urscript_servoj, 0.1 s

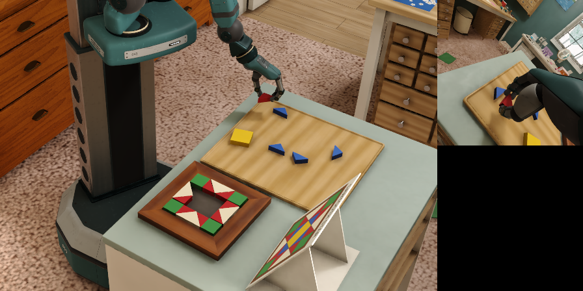R joints -40 27 137 -23 1, 387 293 77, 2 3 -100, 77 63 3, 25, tips 15 28 123, 24 67 125, 6 68 125. Torso joints 644. Base. Camera 1789 -756 1352, -64 41 -65, 51 86 4
servoj([-0.6946, 0.4748, 2.3966, -0.4071, 0.0139])
rq_move(189)
set_thumb([0.015, 0.028, 0.123])
set_index([0.024, 0.067, 0.125])
set_middle([0.006, 0.068, 0.125])
set_torso([0.644])
set_base([0.000, 0.000, 0.0000])

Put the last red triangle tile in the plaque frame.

servoj([-0.5362, 0.4702, 2.4216, -0.4462, 0.1101])
rq_move(228)
set_thumb([0.016, 0.031, 0.122])
set_index([0.023, 0.067, 0.124])
set_middle([0.006, 0.065, 0.124])
set_base([0.000, 0.000, 0.0004])
